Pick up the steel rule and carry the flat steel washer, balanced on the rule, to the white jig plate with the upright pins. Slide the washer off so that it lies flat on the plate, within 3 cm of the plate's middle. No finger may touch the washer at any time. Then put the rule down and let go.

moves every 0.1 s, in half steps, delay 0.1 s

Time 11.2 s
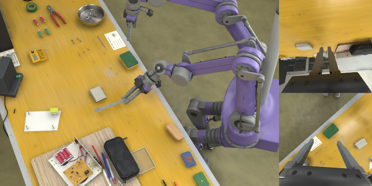C557 R513836551500600500469500405080e616782539 L506868473434568469542500409014e619765455

hold
L492498498
L485498495500502500500
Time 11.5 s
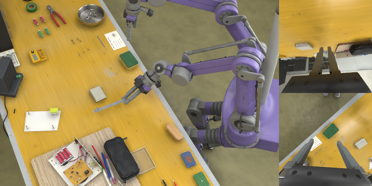C557 R513836551500600500469500405080e616782539 L506868473434568469542500409014e619765455

L479500492
L474500492500502500500
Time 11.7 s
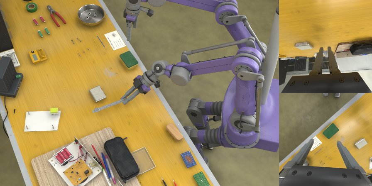C557 R513836551500600500469500405080e616782539 L504868473433568470542500409014e619766455

L473500493500504500500
L474500492
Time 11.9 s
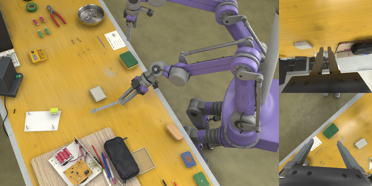C557 R514836551500600500469500405080e616782539 L501868472433568470541500409014e617766456

L473500490500504500500
L472500491
